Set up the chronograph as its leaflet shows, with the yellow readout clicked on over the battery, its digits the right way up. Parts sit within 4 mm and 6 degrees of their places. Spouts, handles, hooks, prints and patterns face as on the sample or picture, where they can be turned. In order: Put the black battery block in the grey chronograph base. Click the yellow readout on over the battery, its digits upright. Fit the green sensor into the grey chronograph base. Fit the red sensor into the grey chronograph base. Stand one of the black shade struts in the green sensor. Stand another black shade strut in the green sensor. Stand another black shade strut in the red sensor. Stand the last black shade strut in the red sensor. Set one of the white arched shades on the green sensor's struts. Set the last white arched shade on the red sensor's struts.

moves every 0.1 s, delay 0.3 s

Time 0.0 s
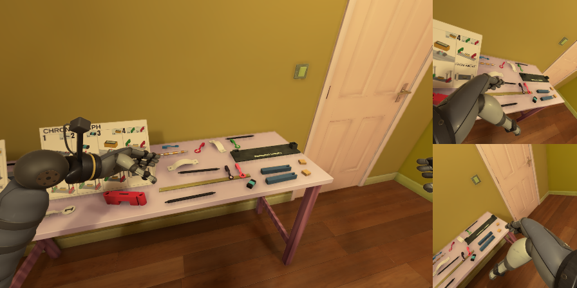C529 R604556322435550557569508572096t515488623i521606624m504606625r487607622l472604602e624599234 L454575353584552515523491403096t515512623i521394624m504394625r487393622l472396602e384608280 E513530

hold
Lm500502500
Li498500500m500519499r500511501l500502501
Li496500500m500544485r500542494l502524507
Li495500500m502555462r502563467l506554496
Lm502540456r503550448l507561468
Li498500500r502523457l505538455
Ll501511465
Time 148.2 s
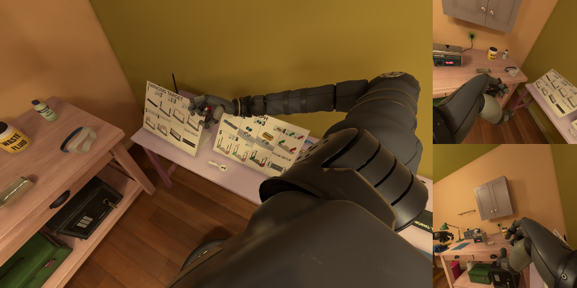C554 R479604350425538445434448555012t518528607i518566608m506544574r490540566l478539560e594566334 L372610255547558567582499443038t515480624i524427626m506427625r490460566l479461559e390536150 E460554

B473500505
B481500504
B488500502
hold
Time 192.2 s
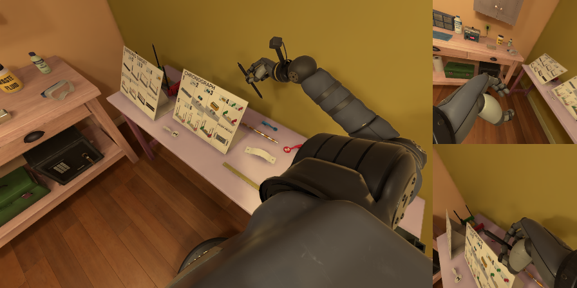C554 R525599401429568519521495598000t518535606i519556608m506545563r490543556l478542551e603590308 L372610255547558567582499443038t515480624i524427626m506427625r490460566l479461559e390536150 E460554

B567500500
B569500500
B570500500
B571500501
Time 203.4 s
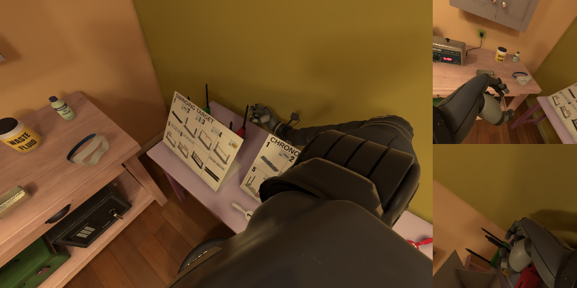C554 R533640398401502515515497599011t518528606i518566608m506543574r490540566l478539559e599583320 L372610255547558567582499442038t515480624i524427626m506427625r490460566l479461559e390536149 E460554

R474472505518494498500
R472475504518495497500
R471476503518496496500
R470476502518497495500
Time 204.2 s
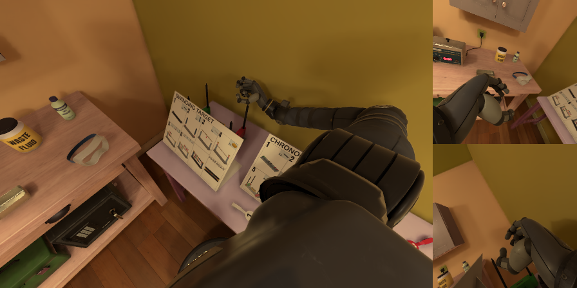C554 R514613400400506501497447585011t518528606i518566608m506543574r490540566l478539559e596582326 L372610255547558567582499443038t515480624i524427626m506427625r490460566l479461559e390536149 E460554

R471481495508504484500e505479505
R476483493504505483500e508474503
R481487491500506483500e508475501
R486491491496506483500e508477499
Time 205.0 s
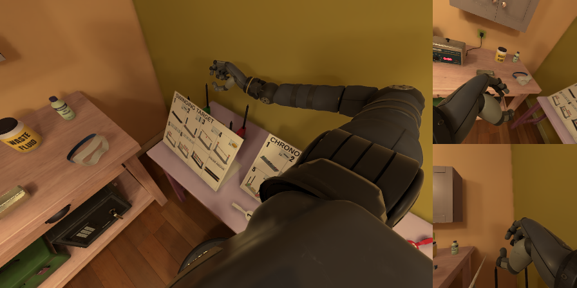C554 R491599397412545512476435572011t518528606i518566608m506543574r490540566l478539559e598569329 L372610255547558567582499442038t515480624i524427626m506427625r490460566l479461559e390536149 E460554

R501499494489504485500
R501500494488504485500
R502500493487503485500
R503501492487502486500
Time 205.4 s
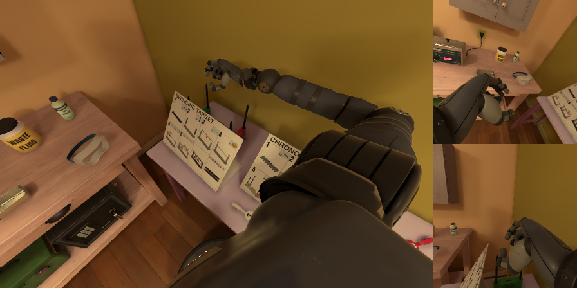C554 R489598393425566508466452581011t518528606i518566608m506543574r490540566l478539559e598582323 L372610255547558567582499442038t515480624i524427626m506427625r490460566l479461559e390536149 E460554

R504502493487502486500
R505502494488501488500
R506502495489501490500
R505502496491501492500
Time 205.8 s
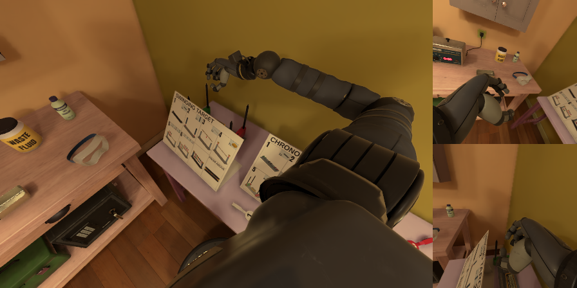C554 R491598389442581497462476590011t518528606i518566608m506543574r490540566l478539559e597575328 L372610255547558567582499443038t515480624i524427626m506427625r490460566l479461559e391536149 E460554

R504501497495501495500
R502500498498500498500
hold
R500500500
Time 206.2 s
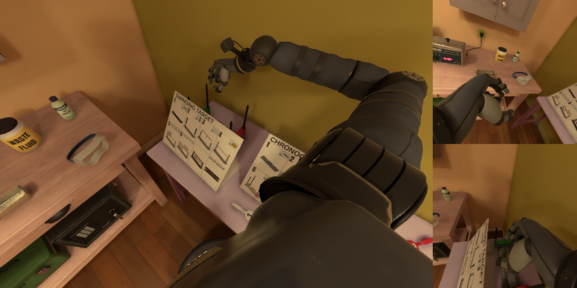C554 R493600386455588484462497593011t518528606i518566608m506543574r490540566l478539559e596564333 L372610255547558567582499443038t515480624i524427626m506427625r490460566l479461559e391536149 E460554

hold
hold
B500500492
B500500476
R501500500 B500500458
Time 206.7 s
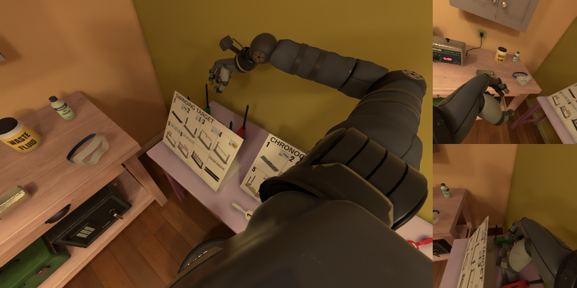C554 R494600386456588483462500593011t518528606i518566608m506543574r490540566l478539559e595564333 L372610255547558567582499442038t515480624i524427626m506427625r490460566l479461559e391536149 E460554

R502500501 L501499502 B500500445
R502500501 B500500440
L501500501 B500500443
B500500453
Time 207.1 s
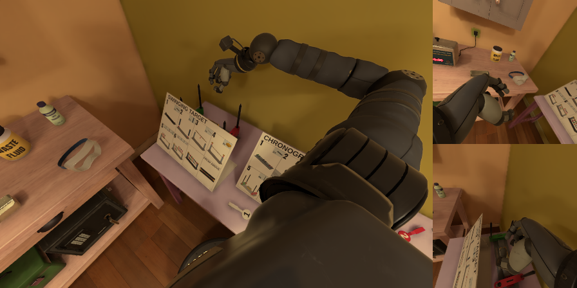C554 R494600386457588483462500593011t518528606i518566608m506543574r490540566l478539559e596564333 L372610255547557567582499443038t515480624i524427626m506427625r490460566l479461559e391536150 E460554

B500500469
B499500487
R498500499 L499500498 B494500493
B485500486
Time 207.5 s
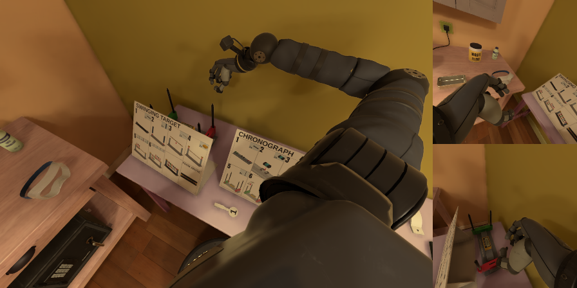C554 R494600386456588482462500593011t518528606i518566608m506543574r490540566l478539559e595563333 L372610255547558567582499442038t515480624i524427626m506427625r490460566l479461559e390536149 E460554

B474501472
R505498498 L504498498 B463501460
B454502452
L503498499 B447503445
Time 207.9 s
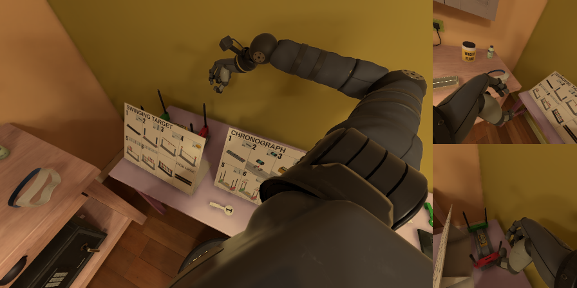C554 R494600385457588482462500593011t518528606i518566608m506543574r490540566l479539559e597564332 L373611254548558566582499442038t515480624i524427626m506427625r490460566l479461559e392536148 E460554

R501499498 B441503438
B437504436
B435504433
B435504433
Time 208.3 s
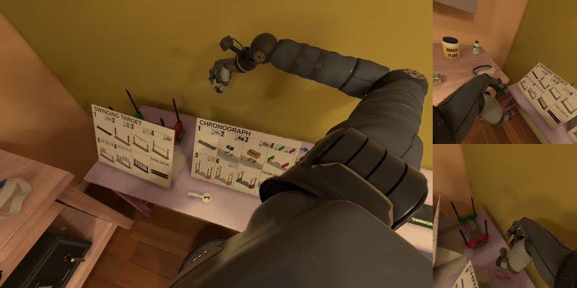C554 R494600386456588482462500593011t518528606i518566608m506543574r490540566l479539559e595563333 L372610255547558567582499442038t515480624i524427626m506427625r490460566l479461559e390536149 E460554

R500499499 B437504436
B441504439
B447503446
B454502454
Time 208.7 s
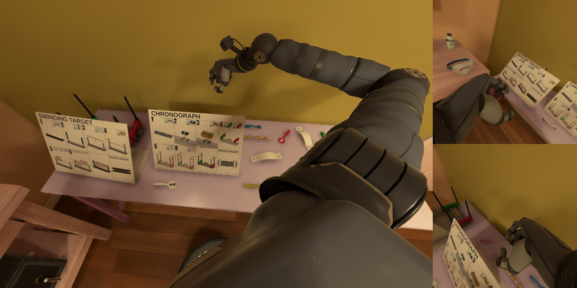C554 R494600386456588482462500593011t518528606i518566608m506543574r490540566l479539559e595563333 L372610255547558567582499442038t515480624i524427626m506427625r490460566l479461559e390536149 E460554

B463502462
B473501471
R497501502 L498501501 B484501484
R496501502 L497502500
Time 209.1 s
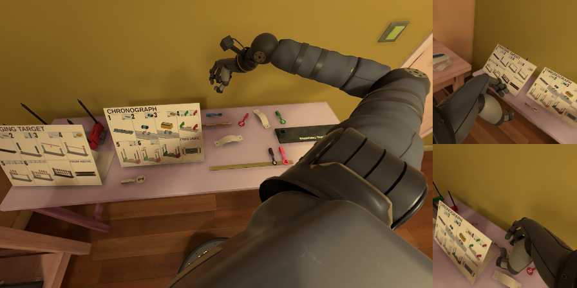C554 R494600386456588483462499593011t518528606i518566608m506543574r490540566l479539559e595563333 L372610255547558567582500443038t515480624i524427626m506427625r490460566l479461559e390536150 E460554

hold
hold
hold
hold
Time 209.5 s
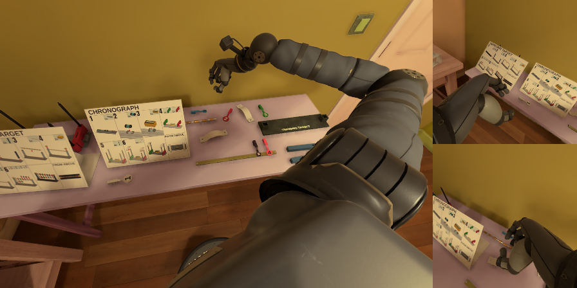C554 R493599386456588483462499593011t518528606i518566608m506543574r490540566l479539559e595564334 L372610255547558567582500443038t515480624i524427626m506427625r490460566l479461559e390536150 E460554

hold
hold
hold
hold
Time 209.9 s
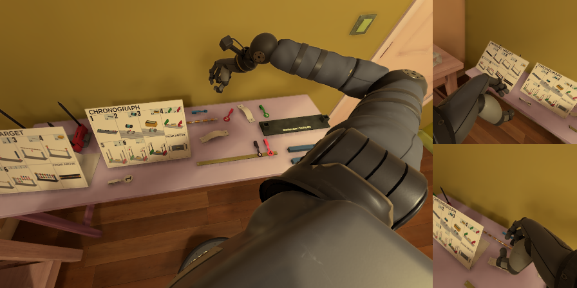C554 R494600386456588483462500593011t518528606i518566608m506543574r490540566l479539559e595564333 L372610255547558567582499442038t515480624i524427626m506427625r490460566l479461559e390536149 E460554

hold
hold
Rt500497505i499505507
Rt500486515i497518516
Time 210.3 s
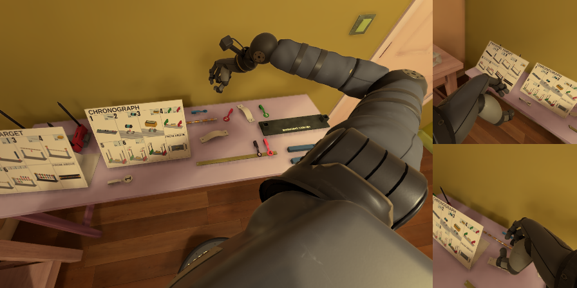C554 R494600386456588483462500593011t518528606i518566608m506543574r490540566l479539559e596564333 L372610255547558567582499443038t515480624i524427626m506427625r490460566l479461559e391536149 E460554

Rt499471517i498531515
Rt498467511i499529508
Rt498474502
Rt498487499i500509499
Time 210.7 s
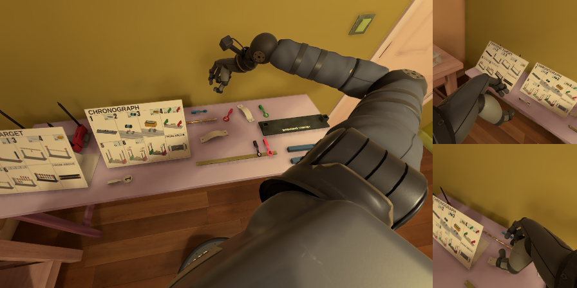C554 R494600386456588483462500593019t518524613i516573617m506543574r490540566l479539559e595564333 L372610255547558567582499442038t515480624i524427626m506427625r490460566l479461559e390536149 E460554

hold
hold
R500508502498500500500t500504501i500495501
R499518503495500499500t500513501i500488501
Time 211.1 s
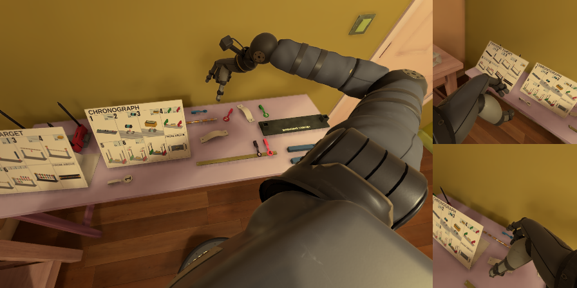C554 R494600386456588483462500593070t515489623i515604624m506543574r490540566l479539559e595564333 L372610255547558567582499442038t515480624i524427626m506427625r490460566l479461559e390536149 E460554

R499529505493501499500t500515501i500488501
R500538508492501499500t500512500
R501544509492500498500t500511500i500492499
R502546508493500498500t500512500i500491500
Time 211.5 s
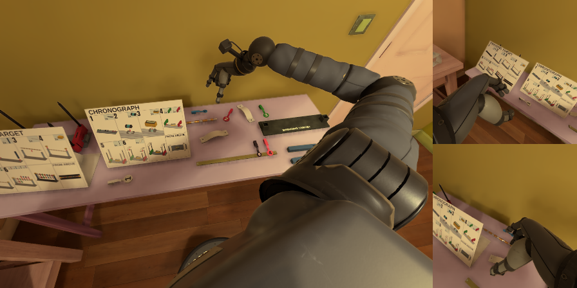C554 R494605387457588478462505593057t515497625i515594627m506543574r490540566l479539559e594568334 L372610255547558567582499443038t515480624i524427626m506427625r490460566l479461559e390536149 E460554

R504547508495501499500t500505500i500490500
R506547509497501499500t500503500i500496500
R509547509t500502500i500497500
R510546509501500500500
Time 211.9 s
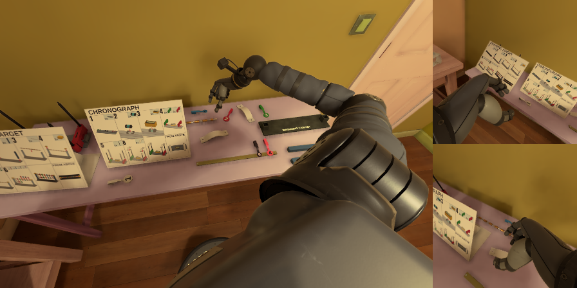C554 R494624390459585468463516592036t515512625i515583626m506543574r490540566l479539559e589580334 L372610255547558567582499443038t515480624i524427626m506427625r490460566l479461559e391536149 E460554

R512546508505500501500i500495500
R513544507508501501500t500510499i501487498m500500498r500500498l500500499
R513540505510501502500t500501500i500500499m500501500r499500500l501500500
R510534503511500502500m500500501r500500501
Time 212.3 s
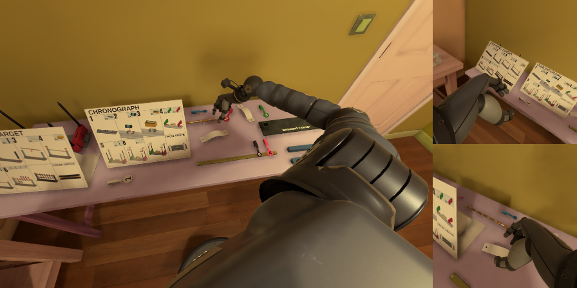C554 R498645394459585468463517591032t515514625i515579626m506543574r490540566l479539559e585590332 L372610255547558567582499443038t515480624i524427626m506427625r490460566l479461559e391536149 E460554

R504525501508500501500r500500501l500500501
R498516499505500500500
R497508498
R498503499
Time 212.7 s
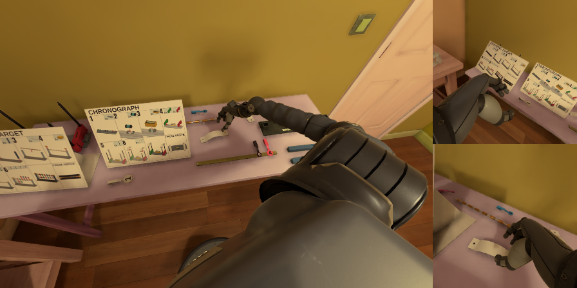C554 R503662396457588480463503593029t515516625i515577625m506544574r490540566l479539559e585597326 L372610255547558567582499442038t515480624i524427626m506427625r490460566l479461559e390536149 E460554

hold
hold
hold
R494502498
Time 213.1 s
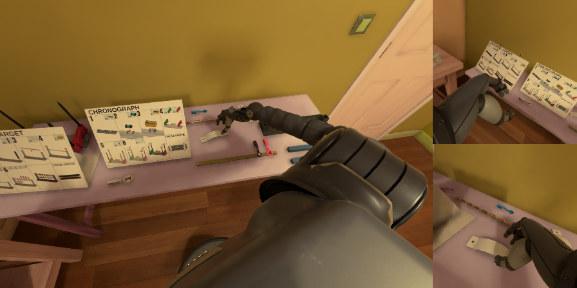C554 R502665396457589483463500593030t515515625i515578625m506543575r490540566l478539560e584600325 L372610255547558567582499442038t515480624i524427626m506427625r490460566l479461559e391536149 E460554

R488504496500500501500
R484508494
R484512494
R489513496
R496511499t500506500i500496501
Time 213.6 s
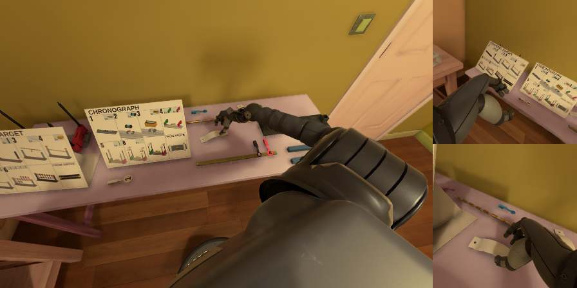C554 R499666395456588483463500593030t515515625i515578625m506543575r490540566l478539560e582601325 L372610255547558567582499443038t515480624i524427626m506427625r490460566l479461559e390536149 E460554

R500508499t500507500
R501505499i500496500
Rt500505500i500494500
R500500500t500504500i500494500
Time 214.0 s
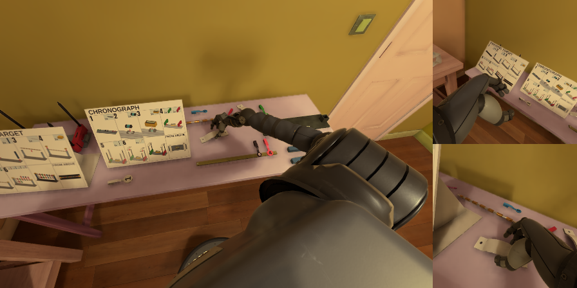C554 R494671393456588483463500593029t515516625i515577625m506543575r490540566l478539560e578606324 L372610255547558567582499443038t515480624i524427626m506427625r490460566l479461559e391536149 E460554

Rt500505500i500495500
Rt500502499i500497499
Rt500506498i500493498m500500498r500500498l501500499
Rt500509498i501491498m500500497r500500497l501500497
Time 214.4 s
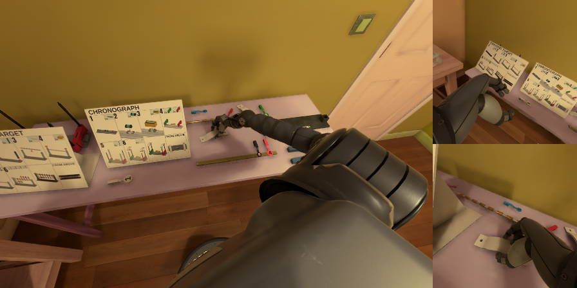C554 R495673393456588483463500593019t515523625i515571626m506543575r490540566l478539560e578606324 L372610255547558567582499442038t515480624i524427626m506427625r490460566l479461559e391536149 E460554

R500496500m500500497r500500497
R500492500m500500497r500500497l501500497
R500488500t501508498m500500497r500500497
R500486500m500500497r500500497l500500498
R500489500m500500497r500500497l500500498
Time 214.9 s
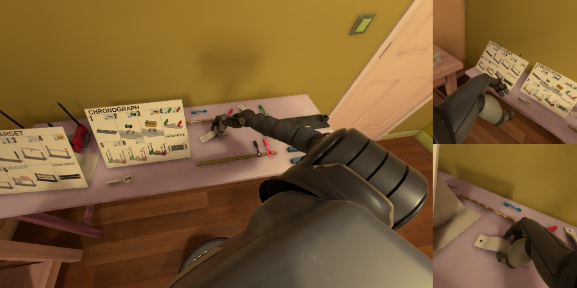C554 R494671393456588483463500593018t515524624i515570625m506543571r490540563l479539557e578606324 L372610255547558567582499442038t515480624i524427626m506427625r490460566l479461559e391536149 E460554

hold
R500498500m500500497r500501497l500501498
hold
Rm500500497l500501498
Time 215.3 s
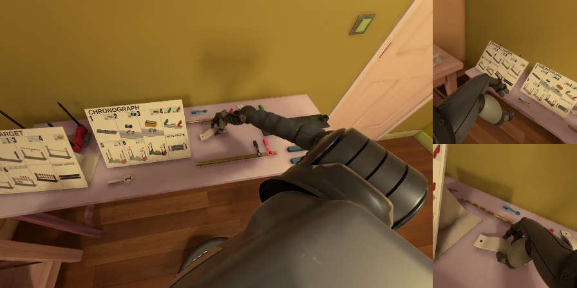C554 R494667393456588483463500593018t515524624i515570625m506543568r490540560l479539554e580604324 L372610255547558567582499442038t515480624i524427626m506427625r490460566l479461559e390536149 E460554

hold
Rm500501498r500501499l500501499
hold
R500499500
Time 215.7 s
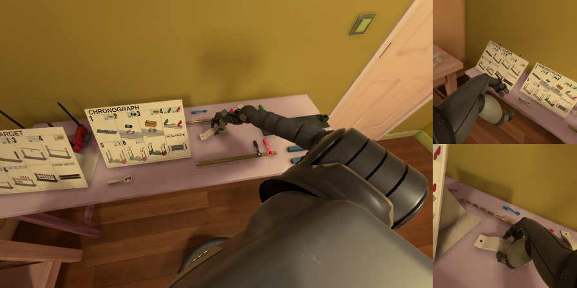C554 R495666393456588483463500593018t515524624i515570625m506543564r490541557l479541552e580604324 L372610255547558567582499442038t515480624i524427626m506427625r490460566l479461559e391536149 E460554

R499491500500501500500m500501499r499501499l500501499
R498480499501502499500
R496468498502503496500
R494458497504505494500
R492452497506507494500
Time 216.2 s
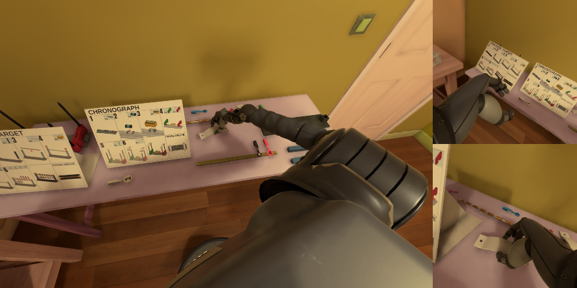C554 R494664393456588483464500593018t515524624i515570625m506545563r490542556l478542551e580603324 L372610255547558567582499442038t515480624i524427626m506427625r490460566l479461559e391536149 E460554

R492449497506507494500
R495448498504506495500
R497448498503504496500
R499448499
